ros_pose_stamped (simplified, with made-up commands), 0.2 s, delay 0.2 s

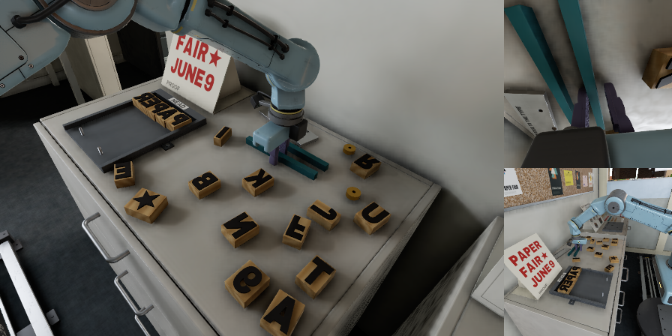R 718 -73 14, -1 -1 -100, -100 -8 1, 23. Base. Camera 305 -387 434, 53 52 -67, 71 -70 2
pose: {position: {x: 0.7184, y: -0.0735, z: 0.0145}, orientation: {x: 0.735, y: -0.678, z: 0.000, w: 0.004}}
gripper: {position: 0.0225}
base: {forward: 0.0000, left: 0.0000, turn_left: 0.000}

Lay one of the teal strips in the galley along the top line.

pose: {position: {x: 0.7184, y: -0.0734, z: 0.0147}, orientation: {x: 0.736, y: -0.678, z: 0.000, w: 0.004}}
gripper: {position: 0.0075}
